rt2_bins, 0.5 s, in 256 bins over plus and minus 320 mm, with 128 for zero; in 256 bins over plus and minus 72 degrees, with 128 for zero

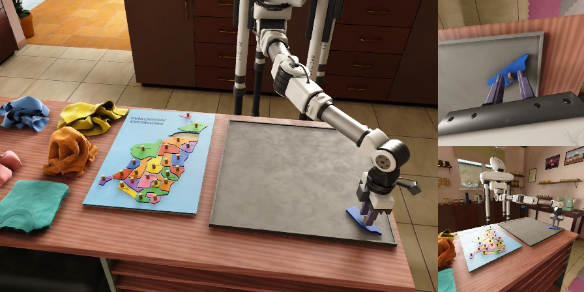R 750 475 819, 0 0 -100, 90 43 0, 28. Base. Camera 1534 376 1631, -70 -32 -64, -41 91 1

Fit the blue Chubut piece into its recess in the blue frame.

0 128 128 126 128 128 128 254 128 128 128
